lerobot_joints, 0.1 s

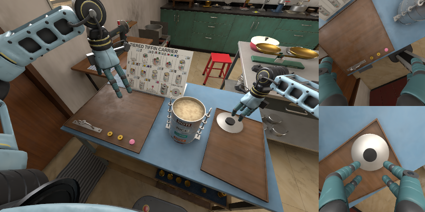R joints 90 33 -100 58 -85 82 -113, 602 -265 102, -1 0 -100, 73 -68 -1, 49, tips 19 -32 131, 19 33 131, -19 32 131, -19 -32 131. L joints 108 63 -86 104 -77 107 -81, 445 289 293, 0 0 -100, -57 -82 0, 112, tips 19 86 119, 19 -86 119, -19 -86 119, -19 87 119. Torso joints 664. Base. Head 16 48. Camera 131 22 582, 64 18 -75, 27 -96 0
{"right_j1.pos": 89.8, "right_j2.pos": 33.4, "right_j3.pos": -99.7, "right_j4.pos": 58.1, "right_j5.pos": -84.8, "right_j6.pos": 81.9, "right_j7.pos": -112.5, "right_grip.pos": 44, "right_thumb_x.pos": 18.7, "right_thumb_y.pos": -32.4, "right_thumb_z.pos": 130.9, "right_index_x.pos": 18.6, "right_index_y.pos": 32.6, "right_index_z.pos": 131.1, "right_middle_x.pos": -18.6, "right_middle_y.pos": 32.1, "right_middle_z.pos": 131.0, "right_ring_x.pos": -18.6, "right_ring_y.pos": -31.8, "right_ring_z.pos": 130.8, "left_j1.pos": 107.7, "left_j2.pos": 63.0, "left_j3.pos": -85.8, "left_j4.pos": 104.3, "left_j5.pos": -77.1, "left_j6.pos": 107.1, "left_j7.pos": -81.3, "left_grip.pos": 100, "left_thumb_x.pos": 18.9, "left_thumb_y.pos": 86.1, "left_thumb_z.pos": 118.9, "left_index_x.pos": 18.6, "left_index_y.pos": -86.1, "left_index_z.pos": 118.7, "left_middle_x.pos": -18.6, "left_middle_y.pos": -86.0, "left_middle_z.pos": 118.8, "left_ring_x.pos": -18.6, "left_ring_y.pos": 86.5, "left_ring_z.pos": 118.5, "t1.pos": 663.9, "forward.pos": 0.0, "left.pos": 0.0, "turn_left.pos": 0.0, "pan.pos": 15.8, "tilt.pos": 48.1}

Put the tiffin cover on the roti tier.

{"right_j1.pos": 88.3, "right_j2.pos": 29.6, "right_j3.pos": -99.7, "right_j4.pos": 55.1, "right_j5.pos": -85.1, "right_j6.pos": 80.5, "right_j7.pos": -110.9, "right_grip.pos": 44, "right_thumb_x.pos": 18.7, "right_thumb_y.pos": -32.5, "right_thumb_z.pos": 130.9, "right_index_x.pos": 18.6, "right_index_y.pos": 31.9, "right_index_z.pos": 130.6, "right_middle_x.pos": -18.6, "right_middle_y.pos": 31.8, "right_middle_z.pos": 130.9, "right_ring_x.pos": -18.6, "right_ring_y.pos": -31.9, "right_ring_z.pos": 130.7, "left_j1.pos": 107.7, "left_j2.pos": 63.0, "left_j3.pos": -85.8, "left_j4.pos": 104.3, "left_j5.pos": -77.0, "left_j6.pos": 107.1, "left_j7.pos": -81.2, "left_grip.pos": 100, "left_thumb_x.pos": 18.9, "left_thumb_y.pos": 86.0, "left_thumb_z.pos": 118.9, "left_index_x.pos": 18.6, "left_index_y.pos": -86.6, "left_index_z.pos": 118.8, "left_middle_x.pos": -18.6, "left_middle_y.pos": -86.5, "left_middle_z.pos": 118.3, "left_ring_x.pos": -18.6, "left_ring_y.pos": 86.5, "left_ring_z.pos": 118.6, "t1.pos": 664.0, "forward.pos": 0.0, "left.pos": 0.1, "turn_left.pos": 0.0, "pan.pos": 15.8, "tilt.pos": 48.1}
